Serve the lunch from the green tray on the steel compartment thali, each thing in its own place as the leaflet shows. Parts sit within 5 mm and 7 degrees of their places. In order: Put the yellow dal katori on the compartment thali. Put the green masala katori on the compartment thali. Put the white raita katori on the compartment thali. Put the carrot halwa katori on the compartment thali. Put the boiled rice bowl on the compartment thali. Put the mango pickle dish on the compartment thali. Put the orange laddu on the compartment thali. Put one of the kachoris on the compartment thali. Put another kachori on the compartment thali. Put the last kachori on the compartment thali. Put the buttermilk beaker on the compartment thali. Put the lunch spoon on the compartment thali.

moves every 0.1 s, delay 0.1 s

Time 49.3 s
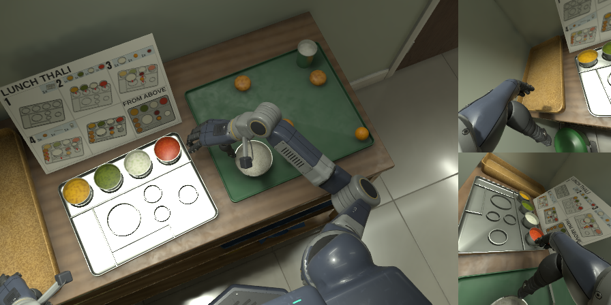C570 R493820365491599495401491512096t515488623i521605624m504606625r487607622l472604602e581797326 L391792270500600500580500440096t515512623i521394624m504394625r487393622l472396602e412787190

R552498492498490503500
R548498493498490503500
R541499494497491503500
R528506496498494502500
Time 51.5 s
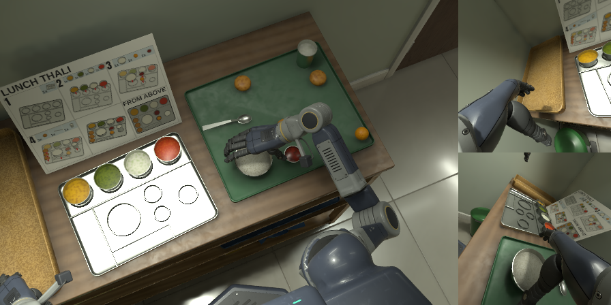C570 R520823361486598489401485494096t515467611i521625612m503624613r487624610l471616594e593801311 L391792270500600500580500440096t515512623i521394624m504394625r487393622l472396602e412787190

Rl499504496
R501502500t500507506i500493505m501496504r500495504l502495506
R500507500t500510508i500493505m501491508r500493506l502495505
R500510500t500509508i500494505m500496504r500496504l502496504
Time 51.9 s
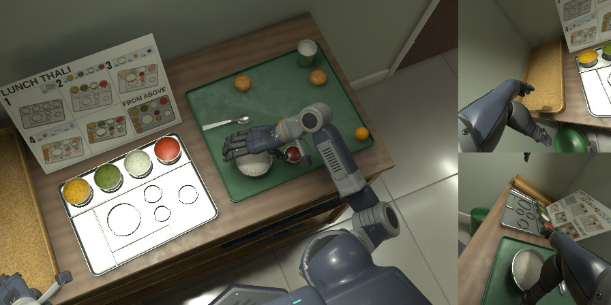C570 R520823361486598489401485494096t515465607i521629608m504629609r487630605l470623586e593801311 L391792270500600500580500440096t515512623i521394624m504394625r487393622l472396602e412787190

R500511500t500501502i500496504m500495504r500496504l501498502
R501512500t500499500i500496503m500497502r500496503
R501512499t500499499i500497502e500501498
R501511499t500502501
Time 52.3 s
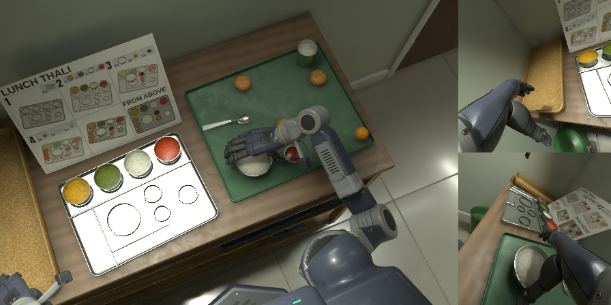C570 R520828361486598489401485494096t515472614i521621615m504622615r487623611l472617593e592803310 L391792270500600500580500440096t515512623i521394624m504394625r487393622l472396602e412787190

R501510499i500497502m500499501
R500508499i500500501
Ri500501500
Ri500501499
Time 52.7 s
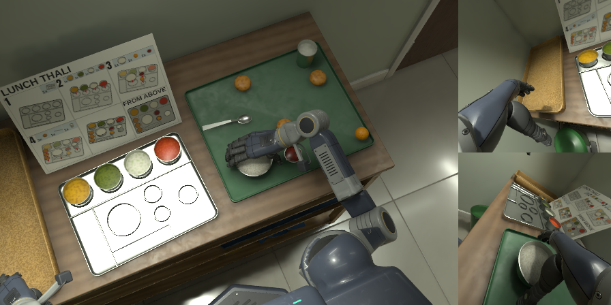C570 R520833361486598489401485494096t515474615i521619616m504620617r487621612l472617593e591804308 L391792270500600500580500440096t515512623i521394624m504394625r487393622l472396602e412787190

Rt500502502i500493504m500496503r500497503l500496504
Rt500511507i500486509m500488508r500489508l500488509
Rt500512507i500488508m500488508r500488508l500488509
Ri500488506m500487505r500487506l500490507
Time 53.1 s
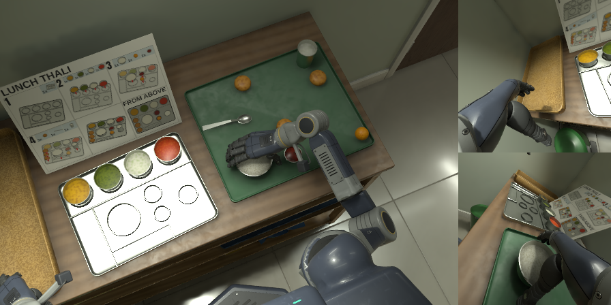C570 R520833361486598489401485494096t515476617i521614620m504616620r487618616l472612597e591804308 L391792270500600500580500440096t515512623i521394624m504394625r487393622l472396602e412787190

Ri500497501m500487502r500486502l500491505
Ri500498500m500488500r500488501l500492504
R501501500t500505502i500496501m500501500r500495500l500497502
Rt500516505i500492503m500501500r500499500
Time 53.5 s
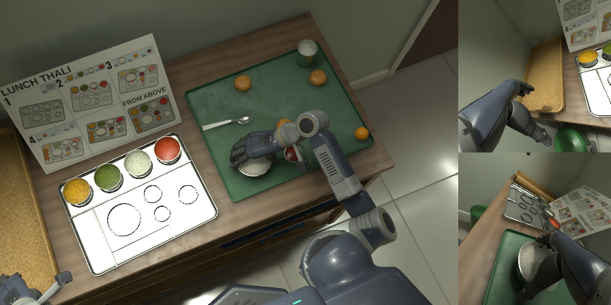C570 R520833361485598489401484494096t515481621i521609623m504601625r487601621l472599605e591804308 L391792270500600500580500440096t515512623i521394624m504394625r487393622l472396602e412787190

Rt500527506i500487504m500499501
Rt500534507i499484505m500493501r501497501
Rt499530505i499483505m500492501r501495501
Rt499525504i499481505m500490501r501493502
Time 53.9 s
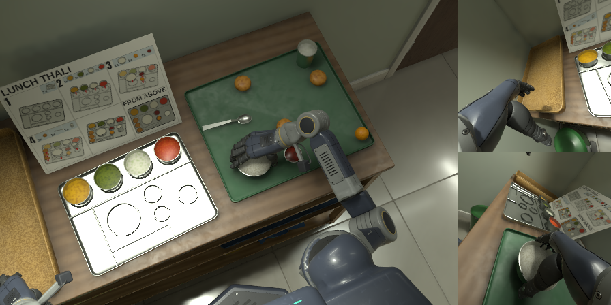C570 R520833361485598489401484494096t516488623i522608623m504603625r487603621l472599605e591804308 L391792270500600500580500440096t515512623i521394624m504394625r487393622l472396602e412787190

hold
Rt498525504
Ri499483505m500492500r501495501
hold
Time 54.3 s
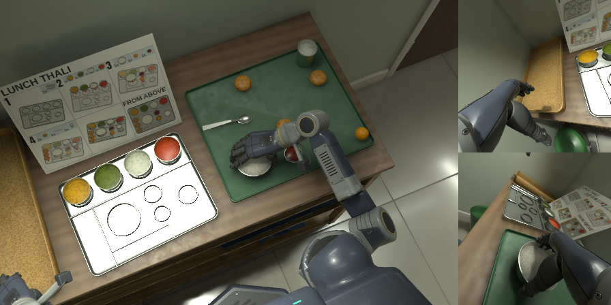C570 R520833361485598489401484494096t515487622i522608623m504602626r487602622l472599605e591804308 L391792270500600500580500440096t515512623i521394624m504394625r487393622l472396602e412787190

R501503500
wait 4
Ri498482505
hold
hold
R501502500
R501501500
R501499500
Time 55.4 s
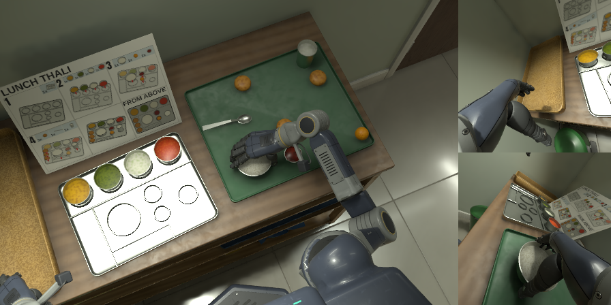C570 R520833361485598489401484494096t515487623i521608623m504602626r487602622l472599605e591804308 L391792270500600500580500440096t515512623i521394624m504394625r487393622l472396602e412787190

R501497499
R501495499
R501494500
R501494499t498525504i499484504
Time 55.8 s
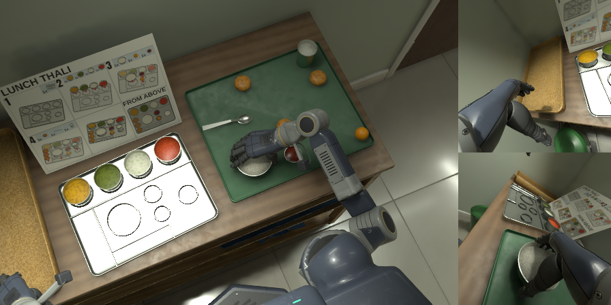C570 R520832361486598489401485494096t515487623i521607624m504602626r487602622l472599605e591804309 L391792270500600500580500440096t515512623i521394624m504394625r487393622l472396602e412787190

R501495499
hold
R500498499i498490503m501491501r502494501
Ri497493502r502493501
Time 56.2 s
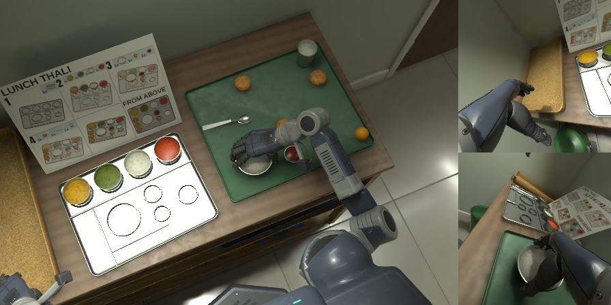C570 R520830361486598489401485494096t514489623i523600626m503602626r486602622l471600605e592803309 L391792270500600500580500440096t515512623i521394624m504394625r487393622l472396602e412787190

hold
R500497499
R499488498
R495479496m502490500l501498501
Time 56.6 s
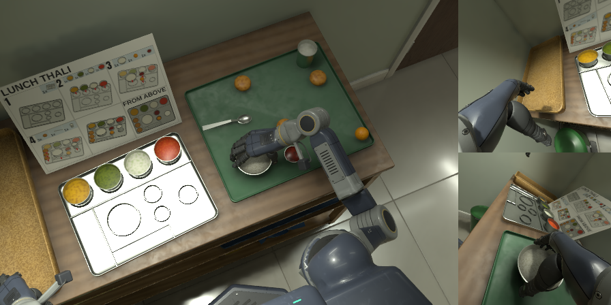C570 R520829361486598489401485494096t514490623i522601626m503602626r486602621l471600605e592803309 L391792270500600500580500440096t515512623i521394624m504394625r487393622l472396602e412787190

R480481490
R465489483e492500509
R457495478500501500500t498522504i496493502r503492501l501496502e488503508
R454499476e484505508
